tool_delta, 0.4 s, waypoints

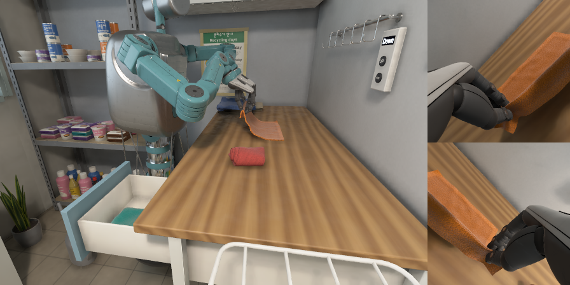R 128 203 908, 4 100 -1, 99 -5 -12, 0, tips 15 36 125, 22 51 126, 9 51 125. L 168 203 1118, 4 100 -1, -96 4 27, 0, tips 16 -35 125, 21 -51 126, 6 -50 124. Base. Camera 1163, -1 36 93, 100 2 0

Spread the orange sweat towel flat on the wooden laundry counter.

R503462534510500500499t505538480i496475487m496489494 L503536535490500500499t504463481i497526486m499510494 B500500500
